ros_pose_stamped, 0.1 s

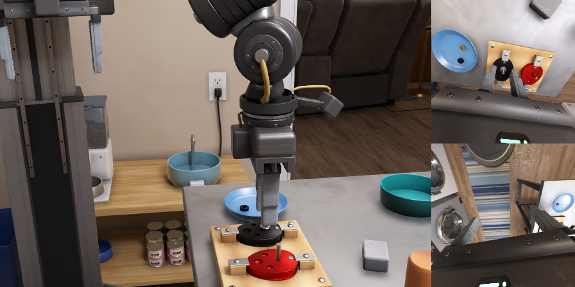R 454 41 223, 1 0 -100, 0 100 0, 110. L 676 283 60, 1 1 -100, 97 -24 1, 30. Camera 1231 35 372, -89 29 -34, 31 95 -1
right_pose: {position: {x: 0.4535, y: 0.0409, z: 0.2233}, orientation: {x: -0.001, y: 1.000, z: 0.000, w: 0.003}}
right_gripper: {position: 0.1100}
left_pose: {position: {x: 0.6758, y: 0.2827, z: 0.0603}, orientation: {x: 0.788, y: 0.616, z: 0.005, w: 0.000}}
left_gripper: {position: 0.0303}

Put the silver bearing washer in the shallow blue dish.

right_pose: {position: {x: 0.4537, y: 0.0410, z: 0.2232}, orientation: {x: -0.001, y: 1.000, z: 0.000, w: 0.002}}
left_pose: {position: {x: 0.6748, y: 0.2832, z: 0.0501}, orientation: {x: 0.787, y: 0.617, z: 0.001, w: 0.000}}
